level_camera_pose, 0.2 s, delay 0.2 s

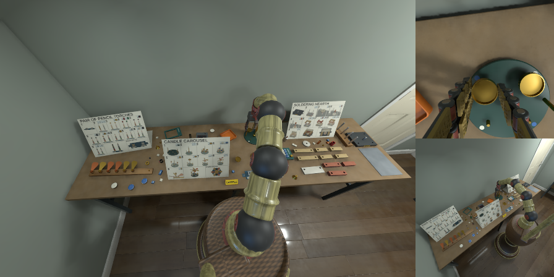R 354 884 780, 0 100 0, 100 0 -1, 40. Base. Camera 938, 0 79 61, 100 0 0
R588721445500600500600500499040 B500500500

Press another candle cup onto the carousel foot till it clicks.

R588723445500600500600500499031
